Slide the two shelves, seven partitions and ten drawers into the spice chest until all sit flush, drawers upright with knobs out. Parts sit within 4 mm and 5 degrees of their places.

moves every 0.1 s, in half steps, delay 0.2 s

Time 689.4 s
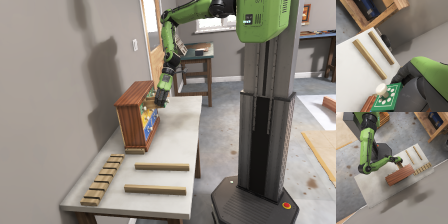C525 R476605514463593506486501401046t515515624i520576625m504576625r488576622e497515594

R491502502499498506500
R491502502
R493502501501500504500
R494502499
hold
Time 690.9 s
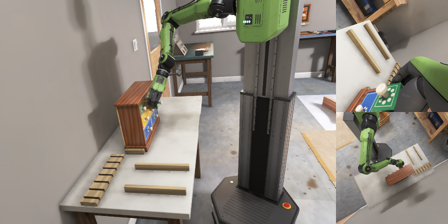C525 R466606516458591506487500401046t515515624i520576625m504576625r488576622e497516594

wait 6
Rt503524495i500487497m500493498r500496499
Rt501506500i500497500m500498500r500499500
Rt500499500i500501500m500501500r500501500
Rt499498500i500502500m500502500r500502500
R502500499t499497500i500503500m500504500r500504500
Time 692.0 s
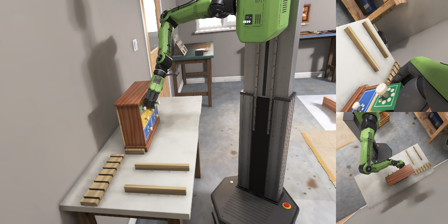C525 R464606516458591506487500401048t515514624i521576625m504577625r487576622e496514593

R504500499t500495500i500505500m500505500r500506500
R519500495t500493500i500509500m500508500r500509500
R538500493t500496500i500506500m500506500
R552500491t500499500r500504500
R562500491
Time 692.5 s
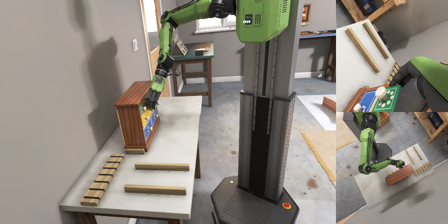C525 R466606516458591506487500401062t515507624i521584625m504584625r487585622e497515594

R559500491498500501500
R549500494
R532502502504500505500
R519504511509502508500
R508504517513504510500
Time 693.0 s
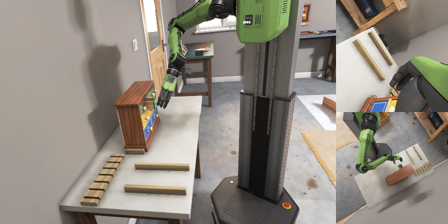C525 R481606514457590506486500401064t515507624i521586625m504586625r487587622e506525599

R506504521514506512500
R506504521517506512500
R509504521519504511500
R509504521518504506500
R508504517514502504500
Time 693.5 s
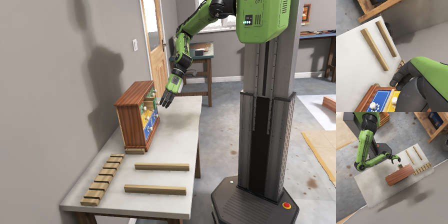C525 R483607519449584520482512402064t515507624i521586625m504586625r487587622e516536602

R493502511508502504500
R478500508
R471500505500500503500
R470502504
R470502504
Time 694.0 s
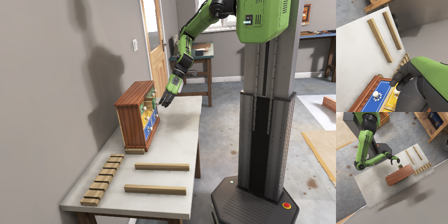C525 R481608523447580527480519404064t515507624i521586625m504586625r487587622e520539602

R471500505498500501500
R471500505
R470500504498500501500
R473500504
R477500503
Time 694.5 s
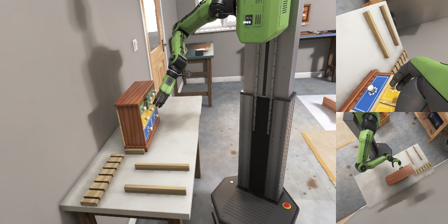C525 R473608524446580527479518404064t515507624i521586625m504586625r487587622e511532600

R487500503
hold
hold
R497496500
R494494499
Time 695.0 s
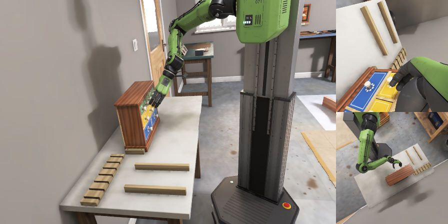C525 R469608525445580526479518404064t515507624i521586625m504586625r487587622e507527599

R496496498
R497498500r499499499
hold
hold
R514502499
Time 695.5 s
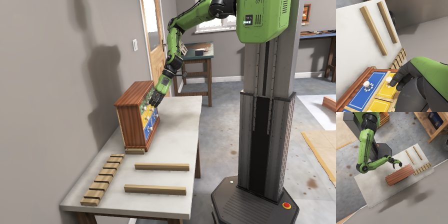C525 R468607525445580526480518404064t515507624i521586625m504586625r488586621e505526598

R530506496r498500501
R542504495500500500500r500500501
R543500493502500499500
R536498494
R526500494
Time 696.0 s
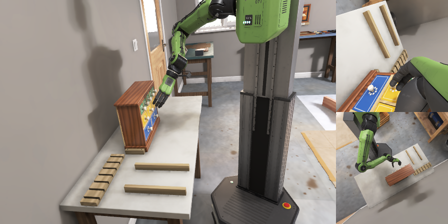C525 R474608524446580527479518404064t515507624i521586625m504586625r487586622e511532600

R513500497
hold
hold
hold
hold
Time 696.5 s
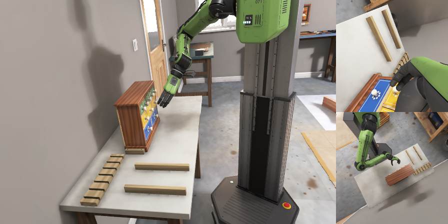C525 R479608523446580527480519404064t515507624i521586625m504586625r488586622e517537601

R502500499500500500500
R501500502
hold
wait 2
R500500500496510498500t500492500i500509500m500509500r500509500
R503500500493520495500t501484500i500517500m500517500r500514499
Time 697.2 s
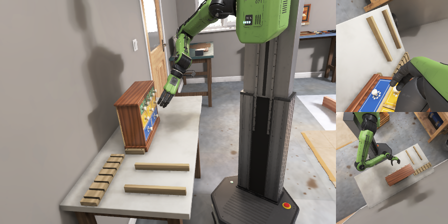C525 R479608523446580527480519404064t515507624i521586625m504586625r488586622e517537601

R506500501489530493500t501482499i500516500m500519500r500516500
R506500501485536491500
R507500499484540490500i500504499r500506500
R509502498484540490500r500504500
R510502497484540490500
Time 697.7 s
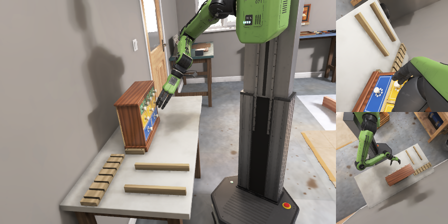C525 R481608524457585531461513409096t515489624i521602625m503605626r487603622e520541601

R509500495482540491500
R511498494482540491500
R511500494482540491500
R512500493484540490500
R512500493484540490500
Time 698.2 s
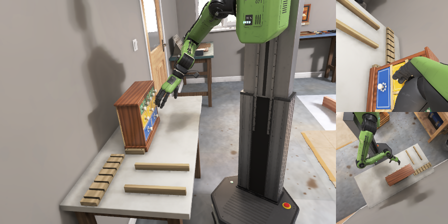C525 R484609523477593529430505429096t516488623i521606624m503607625r487607622e526549598

R512498493482538491500
R514498492482538491500
R515498490484540490500
R514498489484540490500
R514498489482540491500
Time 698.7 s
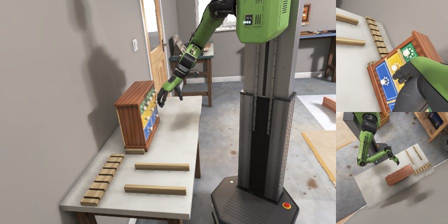C525 R488609521494598519409503458096t516488623i521606624m503607625r487607622e532557594

R515498490484540490500
R515498490484540490500
R516498487484540490500
R517496486484540490500
R517496486484540490500
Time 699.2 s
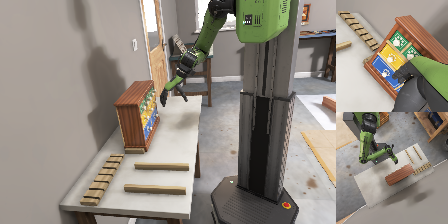C525 R493609517507600503400507495096t516488623i521606624m503607625r487607622e537565588

R517496486485540491500
R519494485485540491500
R519494485487540490500
R519494485487540490500
R519494485488536492500
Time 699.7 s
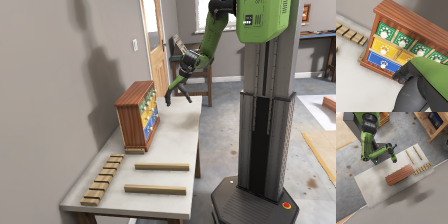C525 R498607512513598484406518531096t516488623i521606624m503607625r487607622e542572581

R517496489491530492500
R512498493493522495500
R508498494495516497500
R505498496497508497500
hold
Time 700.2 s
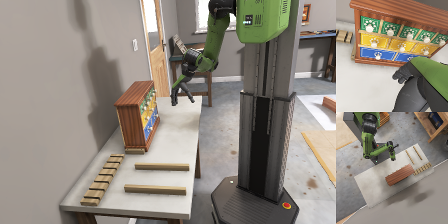C525 R502606509513594470422528555096t516488623i521606624m503607625r487607622e546577573

hold
hold
R500500500
hold
hold
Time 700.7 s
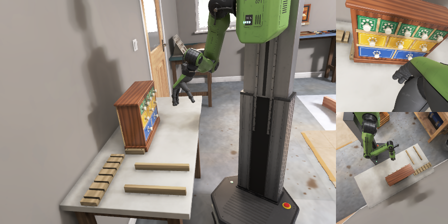C525 R503606508513594468424530558096t516488623i521606624m503607625r487607622e547577572

hold
hold
hold
hold
hold
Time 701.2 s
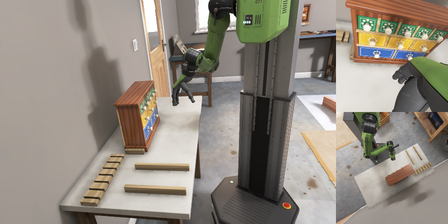C525 R503606508513594468424530558096t516488623i521606624m503607625r487607622e547577572

done
